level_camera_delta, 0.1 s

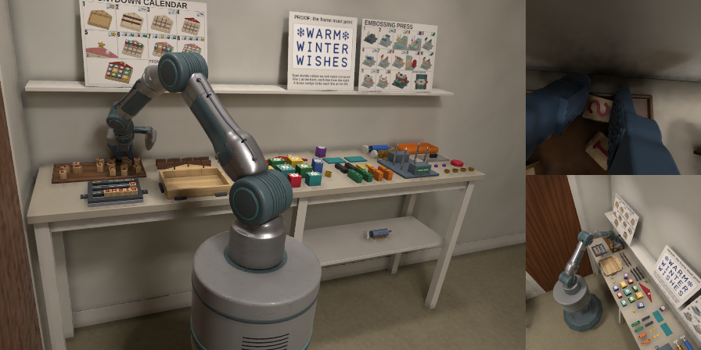R -474 577 1473, -10 80 59, 99 0 16, 23. Base. Camera 609, 3 38 92, 100 -9 0

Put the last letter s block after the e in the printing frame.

R501493500500500500496 B500500500
